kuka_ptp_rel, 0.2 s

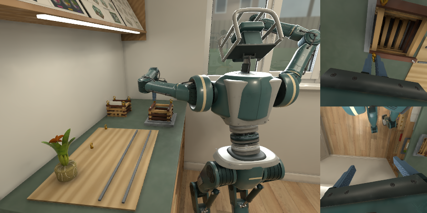R joints 161 39 -113 97 -34 109 -123, 301 -183 458, 0 0 -100, 0 100 0, 110. L joints 92 53 -86 71 -91 96 -94, 542 393 149, 0 0 -100, -93 37 0, 12. Torso joints 380. Base. Camera -757 493 550, 94 -10 -34, -12 -99 -2

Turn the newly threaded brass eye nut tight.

L: PTP_REL {A1 -0.03, A2 0.12, A3 0.06, A4 0.11, A5 -0.04, A6 -0.10, A7 -0.90}
L: GRIP(6.1)
